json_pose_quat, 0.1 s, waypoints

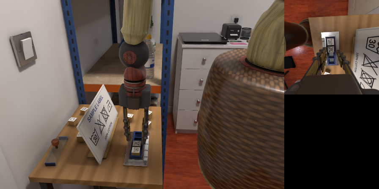R 382 91 63, 0 0 -100, 92 40 0, 38. Camera 116 547 483, 42 -79 -45, -88 -47 -1
{"arm": {"position": [0.382, 0.091, 0.063], "rotation": [0.000, 0.549, 0.836, 0.001], "gripper": 0.038}}

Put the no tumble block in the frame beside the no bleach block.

{"arm": {"position": [0.407, 0.084, 0.097], "rotation": [0.000, 0.552, 0.834, 0.001]}}
